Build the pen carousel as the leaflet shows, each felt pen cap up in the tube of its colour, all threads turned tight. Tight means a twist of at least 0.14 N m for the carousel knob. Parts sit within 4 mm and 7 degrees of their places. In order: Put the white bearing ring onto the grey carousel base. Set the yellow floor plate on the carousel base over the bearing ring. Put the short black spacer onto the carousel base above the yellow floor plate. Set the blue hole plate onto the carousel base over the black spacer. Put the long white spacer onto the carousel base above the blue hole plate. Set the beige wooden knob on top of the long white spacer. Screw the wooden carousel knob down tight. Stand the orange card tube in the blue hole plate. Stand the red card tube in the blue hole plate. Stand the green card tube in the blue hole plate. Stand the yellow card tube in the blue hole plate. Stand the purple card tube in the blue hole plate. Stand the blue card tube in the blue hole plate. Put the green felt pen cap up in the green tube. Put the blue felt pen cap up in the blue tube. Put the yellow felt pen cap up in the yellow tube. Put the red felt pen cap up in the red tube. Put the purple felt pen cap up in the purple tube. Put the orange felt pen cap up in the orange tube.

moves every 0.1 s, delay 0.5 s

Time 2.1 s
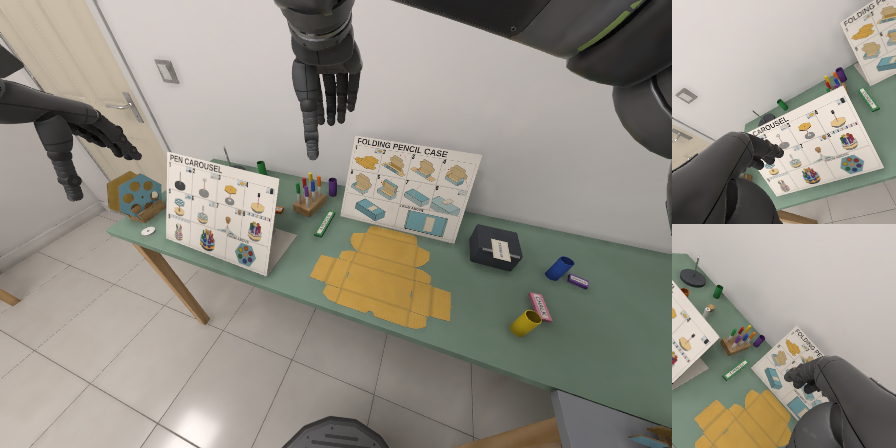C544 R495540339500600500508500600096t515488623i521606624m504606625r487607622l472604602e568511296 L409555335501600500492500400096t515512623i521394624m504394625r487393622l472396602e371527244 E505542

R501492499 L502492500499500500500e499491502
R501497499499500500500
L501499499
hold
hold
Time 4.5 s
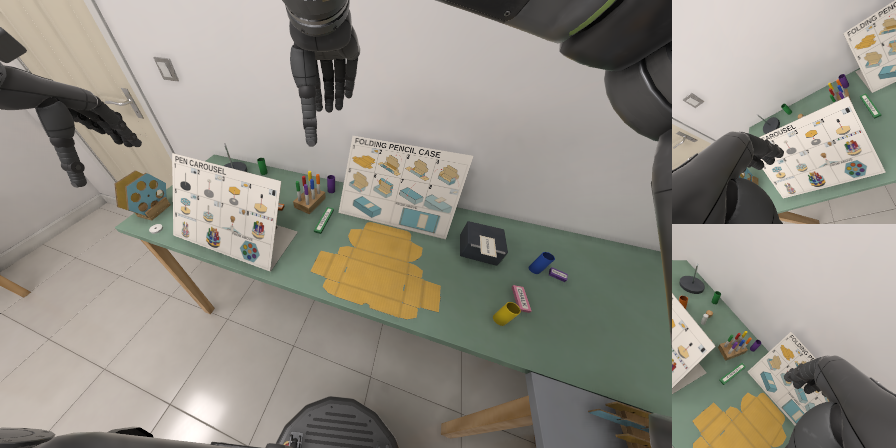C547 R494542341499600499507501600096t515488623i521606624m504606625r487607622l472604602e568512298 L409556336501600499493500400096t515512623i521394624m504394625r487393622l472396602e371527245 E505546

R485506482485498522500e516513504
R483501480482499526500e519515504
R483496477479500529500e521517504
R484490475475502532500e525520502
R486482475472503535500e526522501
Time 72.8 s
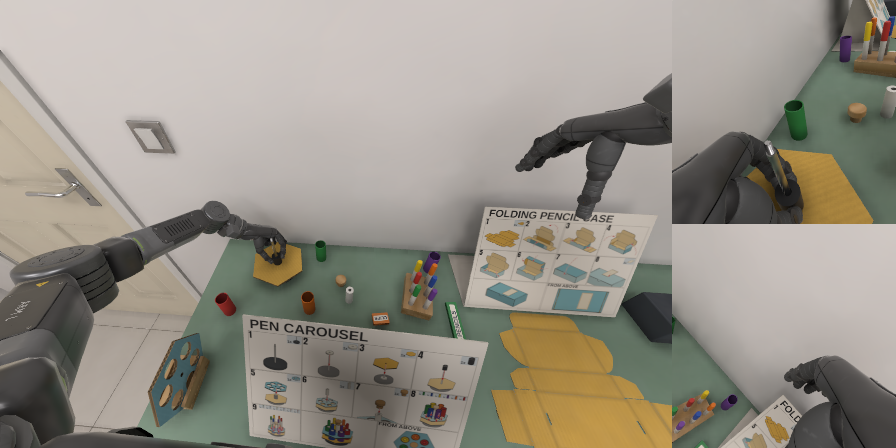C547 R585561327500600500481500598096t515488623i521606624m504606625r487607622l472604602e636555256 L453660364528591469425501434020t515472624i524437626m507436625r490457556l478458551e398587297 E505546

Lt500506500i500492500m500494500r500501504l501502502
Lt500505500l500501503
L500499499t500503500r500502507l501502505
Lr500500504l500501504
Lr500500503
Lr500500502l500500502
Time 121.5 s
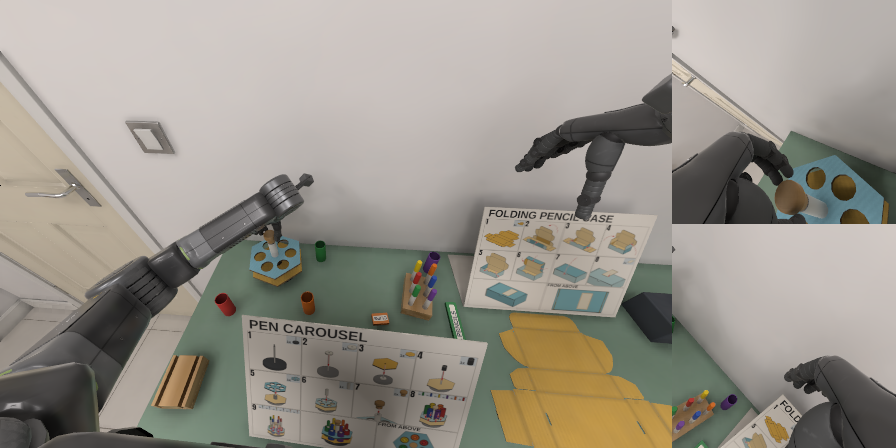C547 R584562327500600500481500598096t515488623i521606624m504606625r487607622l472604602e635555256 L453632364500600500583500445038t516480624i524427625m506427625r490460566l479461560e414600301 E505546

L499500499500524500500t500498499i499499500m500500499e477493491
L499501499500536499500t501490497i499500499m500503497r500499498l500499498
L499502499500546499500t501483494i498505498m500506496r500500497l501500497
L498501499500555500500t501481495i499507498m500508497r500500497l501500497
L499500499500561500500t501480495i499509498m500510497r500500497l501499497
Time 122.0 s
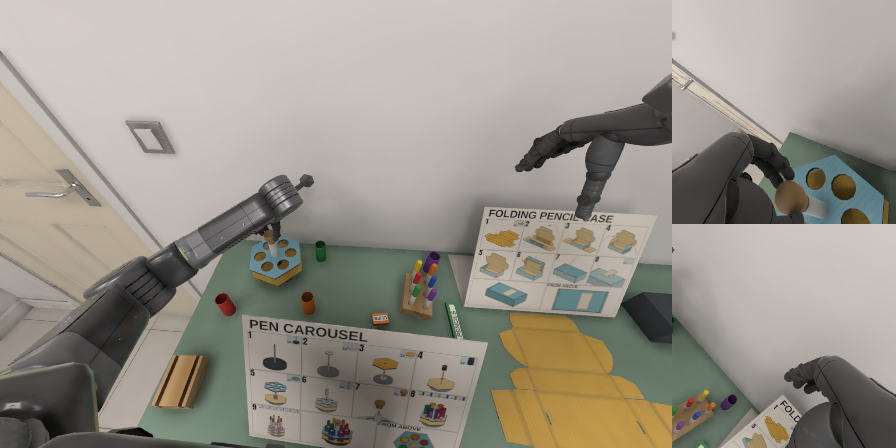C547 R585562327500600500481500598096t515488623i521606624m504606625r487607622l472604602e635555256 L453632364500600500580500440027t515475625i524433626m506433626r490460566l479461560e411599300 E505546

L499500500500559500500r500500497l501500498e464476480
L499500500500555499500r500500497l500500498e472473487
L499501500500551499500t500481494r500500497l500500498
L499500500500549499500
L499500500500546499500r500499498l500499498
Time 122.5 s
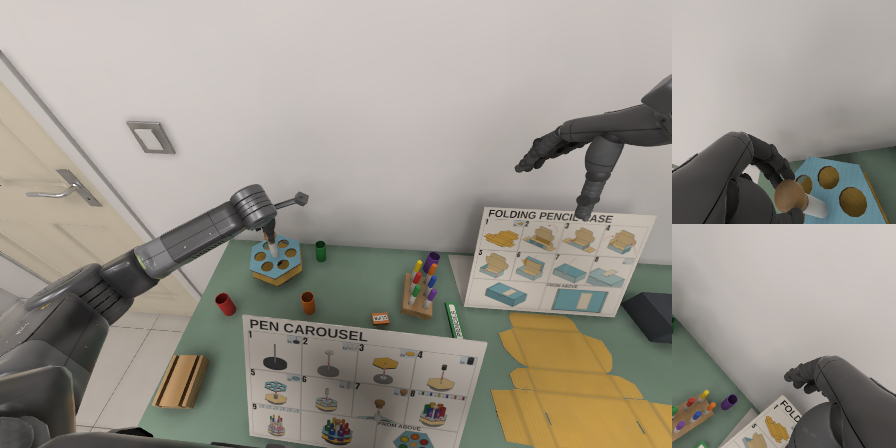C547 R585562327500600500481500598096t515488623i521606624m504606625r487607622l472604602e636555256 L453633364499600500520500402025t516473624i523433625m506433625r490460563l479461556e394593291 E505546

L499501500500546499500
L499501500500548499500
L500500500500549500500r500499498l500499499
L500500500500551500500
L500501500500553500500
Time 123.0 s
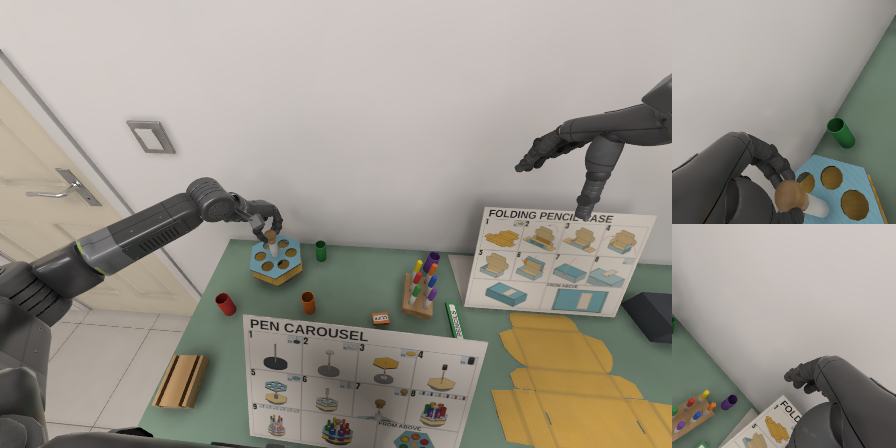C547 R585562327500600500481500598096t515488623i521606624m504606625r487607622l472604602e636555256 L453633364499600500436499423025t516473624i524433625m506433625r490460559l479460553e386584288 E505546

L500500500500549500500t499481494r499498499
L500500499500540500500
L500500499500524500500
L500500499500510501500
hold
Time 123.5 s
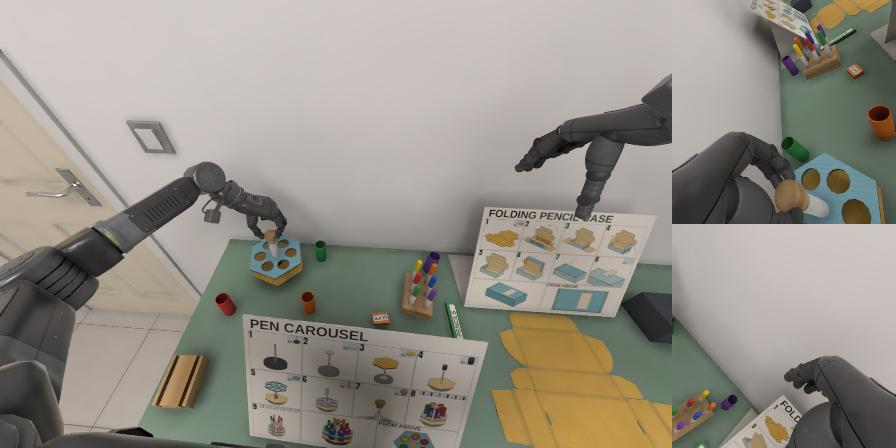C547 R585562327500600500481500598096t515488623i521606624m504606625r487607622l472604602e636555256 L453633364500600500400500494025t516473624i524433625m506433625r490458556l478459551e398585298 E505546

hold
hold
L500500499500496500500t499489497i499505498m500505498
L500499499500491500500t500499500i500501500m500501500
L499499499500482500500t500501500i500499500m500499500
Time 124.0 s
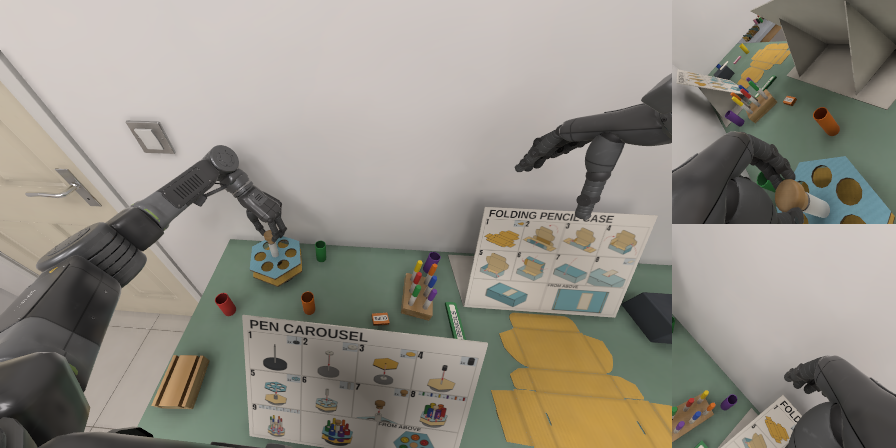C547 R585562327500600500481500598096t515488623i521606624m504606625r487607622l472604602e636555256 L453633364501600500408501539025t516473624i524433625m506433625r490457556l478458551e406583305 E505546

L499499499500474500500t501501500i500498500m500498500e477501484
L499499499500462500500t501501500i500497500m500498500
L499499499500453500500t501502500i500497500m500497500
L499498499500450500500t500505500i500496500m500496500r500501502l500501502
L500498498501452499500t500504500r500502506l500501503
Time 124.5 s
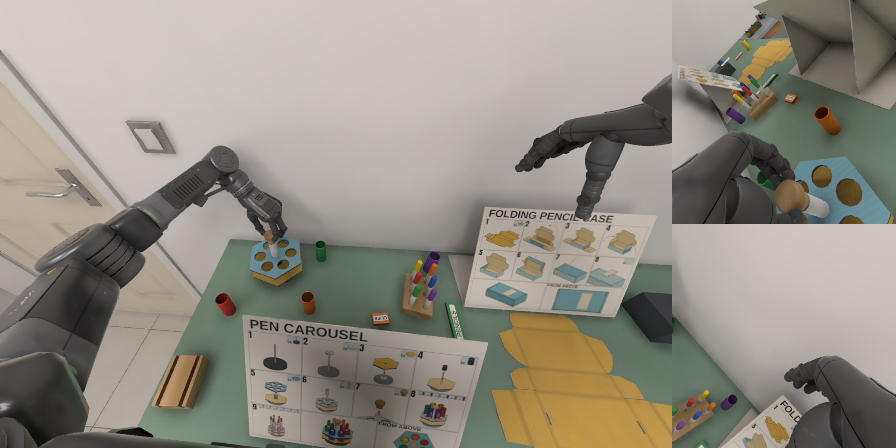C547 R585562327500600500481500598096t515488623i521606624m504606625r487607622l472604602e636555256 L453633364500600500405500532027t515475624i524433625m506433625r490457556l478458551e404584303 E505546

L500498499501452499500m500498500r500501504l501503504
L501499499500453499500r500503504l501501505
L501499499500454499500r500502504
L501500499500453500500l500499503
L500499500500452500500l500500502
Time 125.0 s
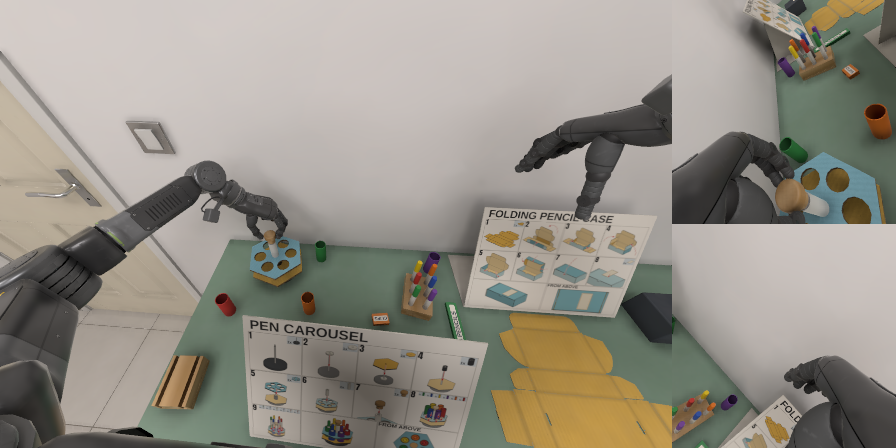C547 R585562327500600500481500598096t515488623i521606624m504606625r487607622l472604602e636555256 L453633364499600500407499464036t515479624i524428625m506428625r490458557l478459552e390584291 E505546

L500498500500449500500r500500502
L499499500500444500500r500499502
L500499500500439500500
L500499500500439500500
L500499500500442501500
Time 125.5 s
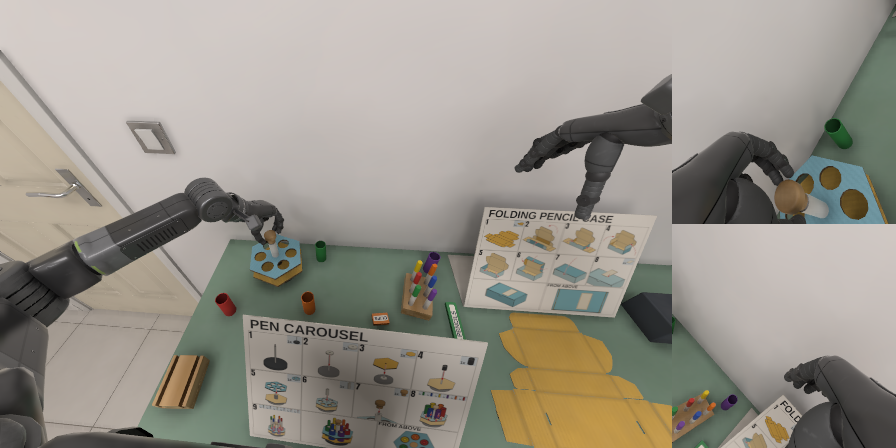C547 R585562327500600500481500598096t515488623i521606624m504606625r487607622l472604602e636555256 L453633364500600500460500408039t515480624i524427625m506427625r490461564l478460558e387586287 E505546

L499499499499451501500
L499499498499462501500
L498499498499478501500
L499500498499491501500e508499506
hold
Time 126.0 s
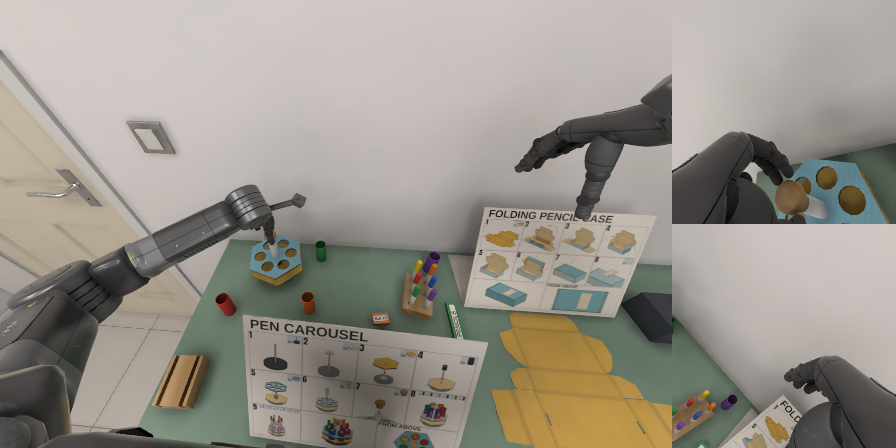C547 R585562327500600500481500598096t515488623i521606624m504606625r487607622l472604602e636555256 L453633364501600501552500414039t515480624i524427625m506427625r490460566l478461559e404596297 E505546

hold
L499499500500500500500
L499499500500502500500t500494500i500505500m500506500
L499500499500506500500t500488500i500511500m500511500
L499500498500513500500t499488500i500512500m500512500
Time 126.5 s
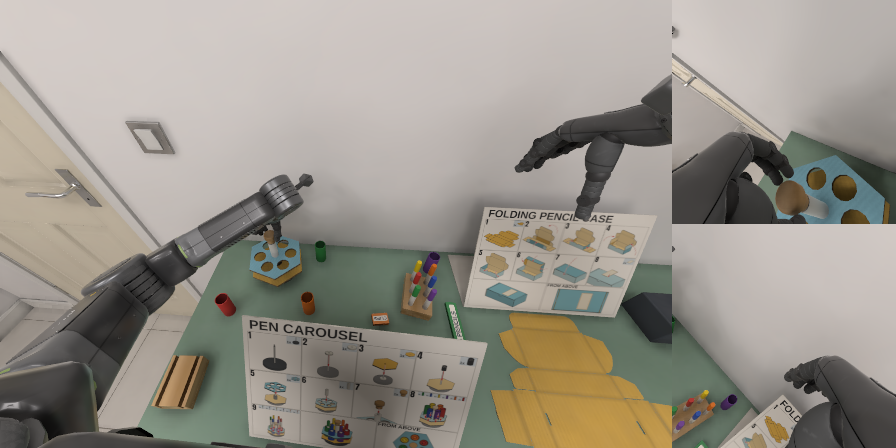C547 R585562327500600500481500598096t515488623i521606624m504606625r487607622l472604602e635555256 L453632364500600500584500445039t515480624i524427625m506427625r490460566l478461559e413598302 E505546

L499500498500521500500t500499499i499499500m500500499
L499501499500532499500t500492497i499500498m500503497r500500498l501500499
L499502499500544499500t501484495i498504498m499506496r500500497l501500497
L498500499500552499500t501481495i499508498m499508497r500500497e456483476
L498500499500559500500i499509498m500509497r500500497l501500497
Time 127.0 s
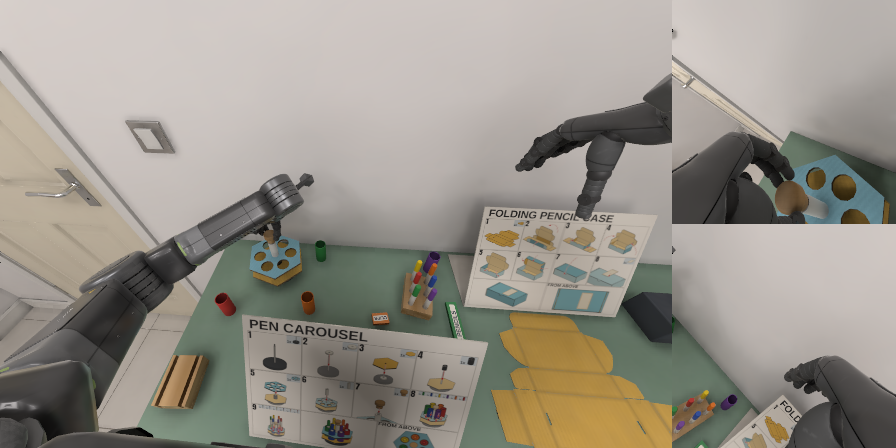C547 R585561327500600500481500598096t515488623i521606624m504606625r487607622l472604602e635555256 L453632364500600500581500441027t516475625i524434626m506433626r490460566l478461559e411597301 E505546

L498500499500559500500t500481495r500500497
L499500499500557499500r500500497l500500498e470476483
L499500500500553499500t499482495r500500497l500500498
L499500500501549499500
L499500500501547499500r500499497l500499498
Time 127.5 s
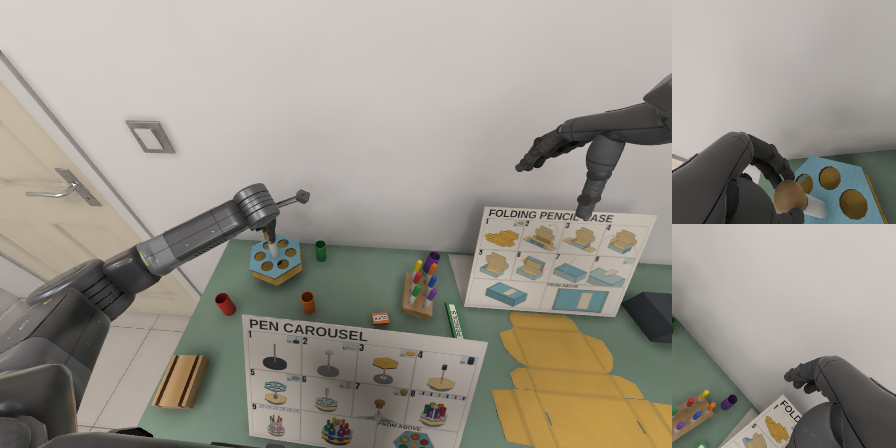C547 R585561327500600500481500598096t515488623i521606624m504606625r487607622l472604602e635555256 L453633364500600499527499404025t517473624i523433625m506433625r490460563l479461557e394591292 E505546

L499500500500546499500
L499500500500546500500
L499500500500546500500t499482494r500499499l500499499
L499500500500549500500
L499500500499553500500
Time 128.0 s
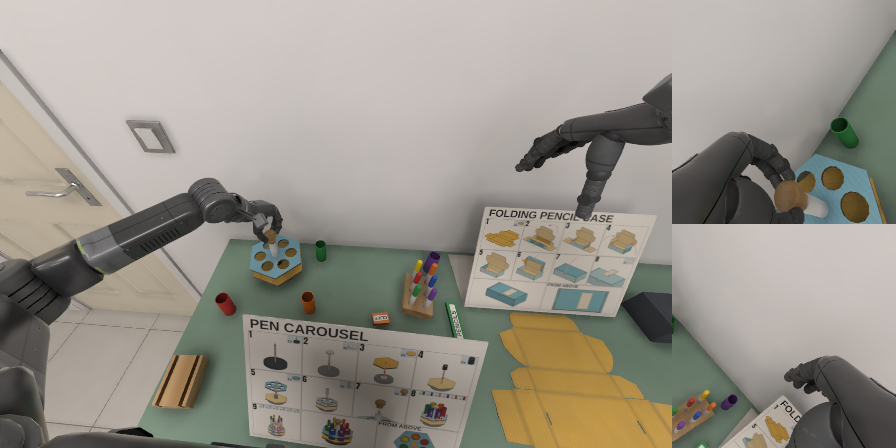C547 R585561327500600500481500598096t515488623i521606624m504606625r487607622l472604602e636555256 L453633364499600500440500420025t516473624i524434625m506433625r490460559l479460553e386583288 E505546

L500500500499551499500r499499499
L500500500499543499500
L500499500500530500500
L500499499500515501500
hold
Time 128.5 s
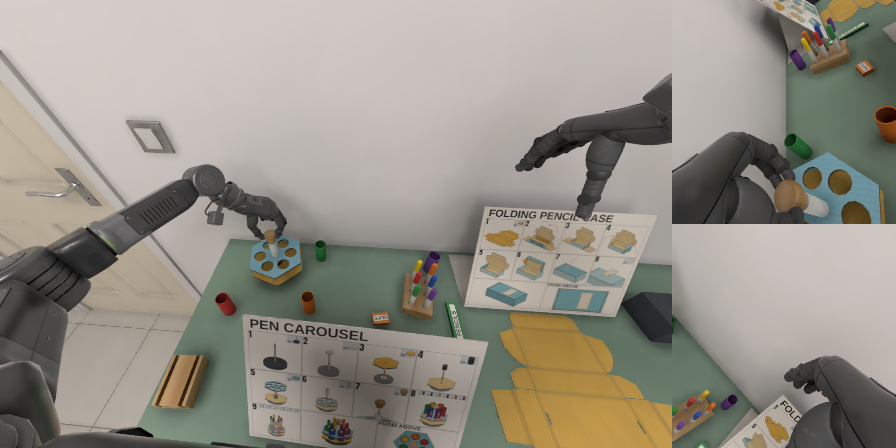C547 R585561327500600500481500598096t515488623i521606624m504606625r487607622l472604602e636555256 L453633364499600501401500487025t516473624i524433625m506433625r490459557l478459551e396584297 E505546

hold
L500499499500496500500t498486496i499506498m500507498r500499500e496497499
L500499499500491500500t499495499i500502499m500502499
L499498499500482500500t501500500i500499500m500499500r500501500
L500498500500474500500t501501500i500498500m500499500r500501500
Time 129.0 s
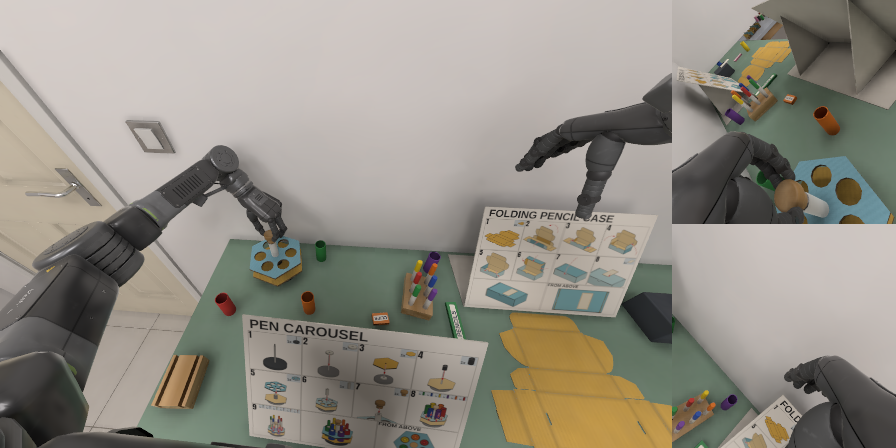C547 R585561327500600500481500598096t515488623i521606624m504606625r487607622l472604602e636555256 L453633364500600500408500539025t516473624i524433625m506433625r490458556l478459551e406583305 E505546

L499499500500462500500t501501500i500498500m500498500
L499499499500453500500t501502500i500498500m500498500
L499499498500450500500t501503500i500497500m500497500
L500498498501451499500i500497500e473493476
L501499498500453499500t499503500m500498500r500501502l500501503
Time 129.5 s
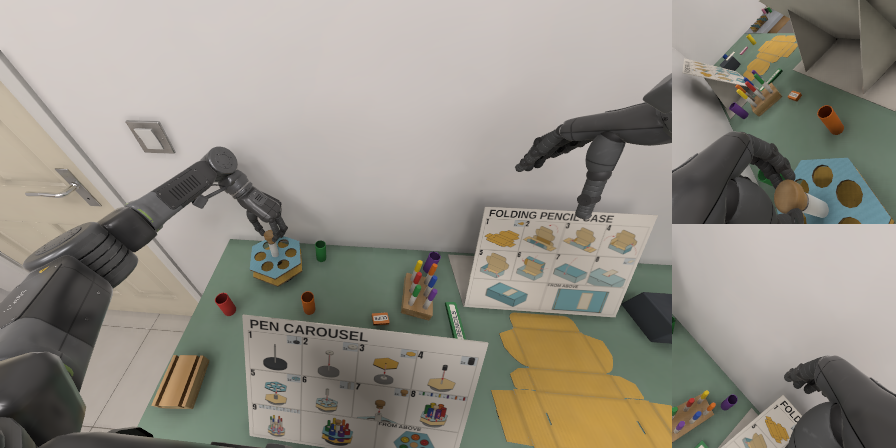C547 R585561327500600500481500598096t515488623i521606624m504606625r487607622l472604602e636555256 L453633364500600500403500523028t516475624i524432625m506431625r490458556l478459551e400583301 E505546

L501498499500454499500r500501506e488500486
L501499499500454499500m500499500l501503504
L500499500500453500500i499499500l501501504
L499499500500451500500r500500502l501501504
L500499500500449500500r500500502l500499503
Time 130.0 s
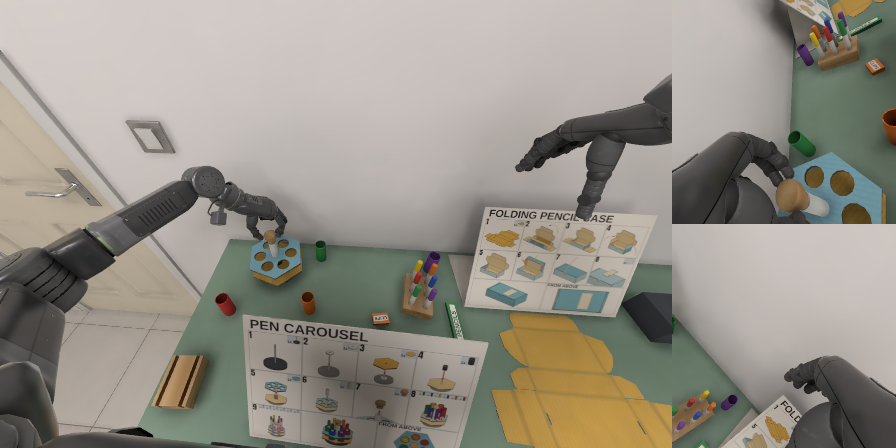C547 R585561327500600500481500598096t515488623i521606624m504606625r487607622l472604602e636555256 L453633364499600500414499449035t516478624i524428625m506428625r490458556l478459551e387582289 E505546

L500499500500444500500r500500502l500500502
L500499500500440501500r500500502
L500499500500439501500r500500502e544518528
L499499500500443501500
L499499499500451501500
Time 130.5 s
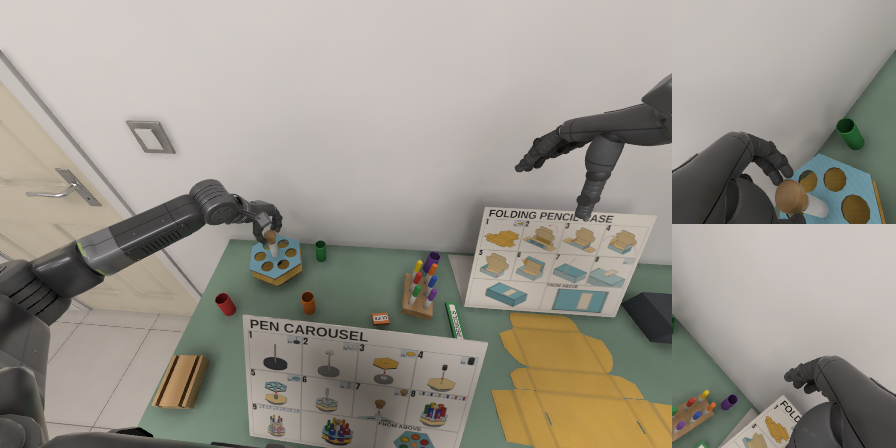C547 R585562327500600500481500598096t515488623i521606624m504606625r487607622l472604602e636555256 L453633364500600499477499403038t516479624i523427625m506427625r490460563l479461558e389586289 E505546

L499500498499462501500
L499500498499477501500
hold
hold
hold
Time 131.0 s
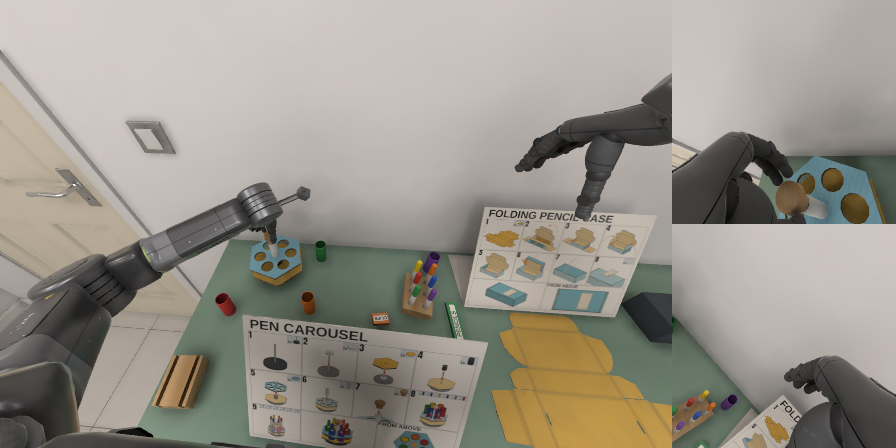C547 R585562327500600500481500598096t515488623i521606624m504606625r487607622l472604602e635555256 L453633364501600501567500425038t516480624i523427625m506427625r490460566l478461559e407595300 E505546

hold
L500500499500504500500t499498500i500501500m500502500
L500500499500509500500t499492500i500507500m500508500
L499500499500518500500t500489500i500510500m500511500e483494494
L498500499500526500500t500489500i500510500m500511500
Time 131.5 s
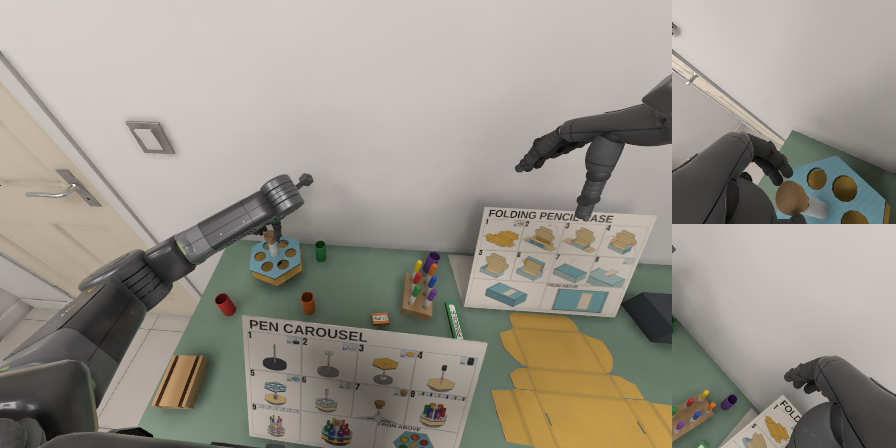C547 R585562327500600500481500598096t515488623i521606624m504606625r487607622l472604602e636555256 L453633364500600500584500446038t516480624i523427625m506427625r490460566l478461559e413597302 E505546

L498500499500538499500t500497499i500499500m500501499
L499501499499548499500t500489496i499500499m500503497r500500498l501500498
L499502499499556500500t501481494i499504498m499507496r500500497e456482475
L499501499500560500500t501481494i499507498m499509497r500500497l501499497
L499500499501558499500t500481494i499508498m500510497r500500497
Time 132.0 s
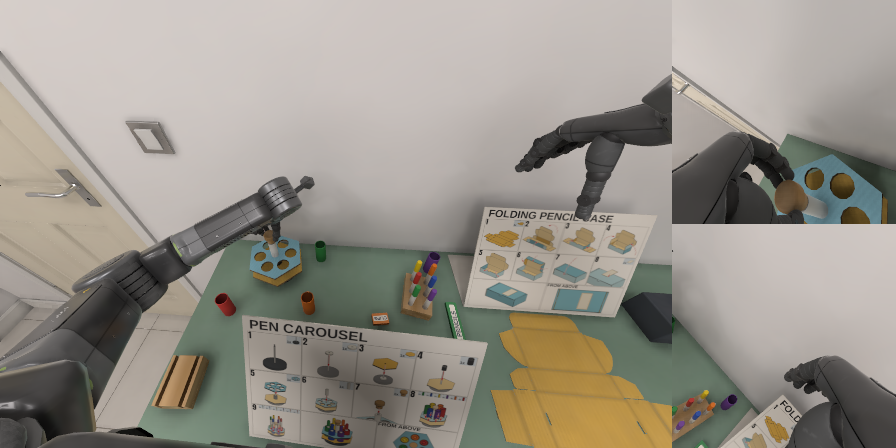C547 R585562327500600500481500598096t515488623i521606624m504606625r487607622l472604602e635555256 L453633364499600500574501433027t515475625i524433625m506433626r490460566l478461559e407595300 E505546

L499500499500554499500t500481495r500500497l501500498e475477485
L499500500500549499500r500500497l500500498
L499500500500546499500t500482495r500500497l500500498
L499500500500545499500
L499500500500545499500r500499497l500499498
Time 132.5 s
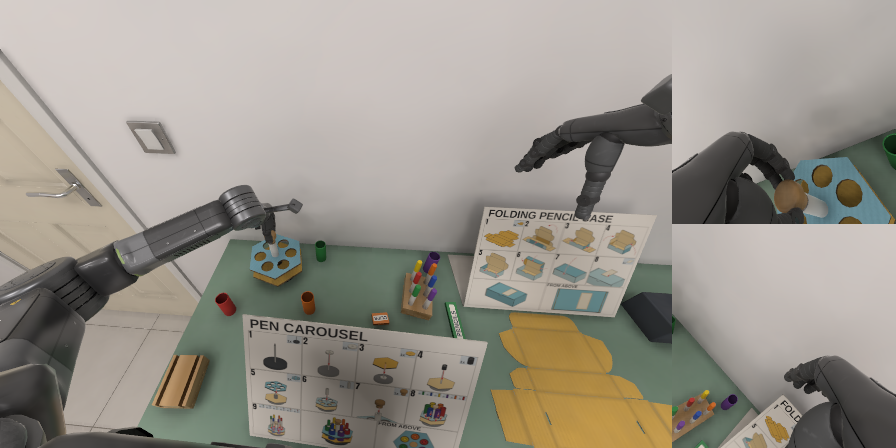C547 R585562327500600500481500598096t515488623i521606624m504606625r487607622l472604602e636555256 L453633364499600499498499400025t516473624i523433625m506433625r490460563l479460557e389587290 E505546

L499500500500545499500
L499500500500546500500
L499500500500550500500r500499499l500499499
L500500500500553500500
L500500500499549500500
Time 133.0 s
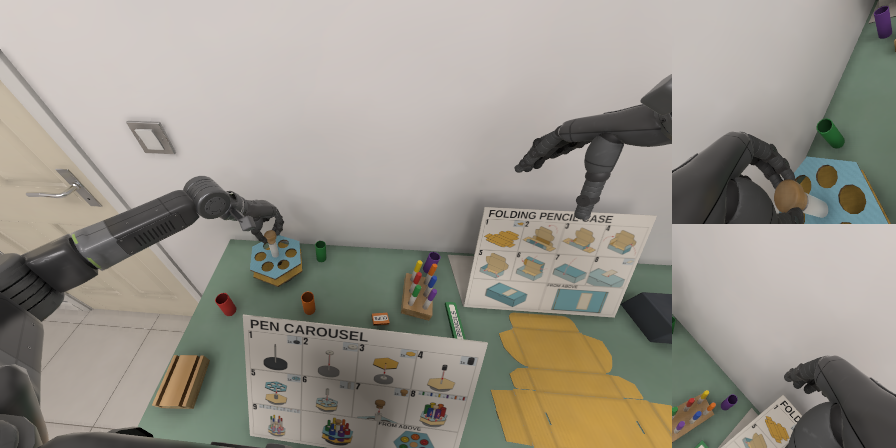C547 R585562327500600500481500598096t515488623i521606624m504606625r487607622l472604602e636555256 L453633364499600500426499433025t516473624i523433625m506433625r490460559l479460554e386581289 E505546

L500499500499540500500t499481494r500499499
L500499499499525500500
L500499499500512500500
hold
hold
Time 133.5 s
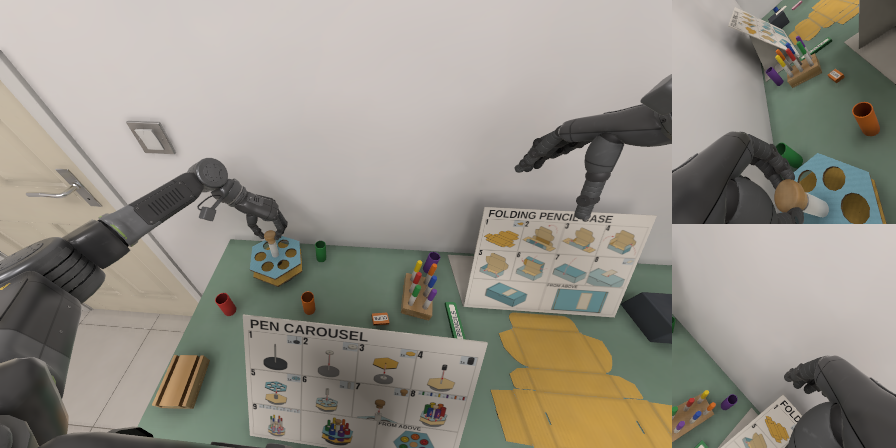C547 R585562327500600500481500598096t515488623i521606624m504606625r487607622l472604602e636555256 L453633364500600501400500509025t516473624i523433625m506433625r490458557l478458552e400583301 E505546

Lt498483495i500507498m500509497l500500499
L500499499500498500500t499491498i500504499m500505498
L500499499500495500500t500498500i500501500m500501500l500500501
L499499499500489500500t500501500i499499500m500499500l500500501
L499499499500481500500i499498500m500499500e482500489
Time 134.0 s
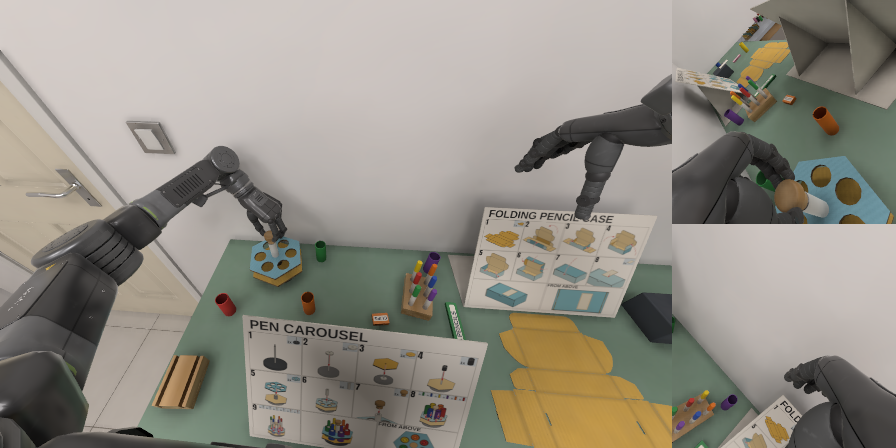C547 R585562327500600500481500598096t515488623i521606624m504606625r487607622l472604602e636555256 L453633364500600500408500539025t516473624i523433625m506433625r490457556l478458551e406582305 E505546

L499499499500470500500t501501500i499497500m500498500
L499499499500459500500t501502500i500497500m500497500
L500498499500452500500t501504500i500497500m500496500
L500498499500451500500i500499500r500500501
L500498499500453499500t500502500i500499500r500501504l501502503
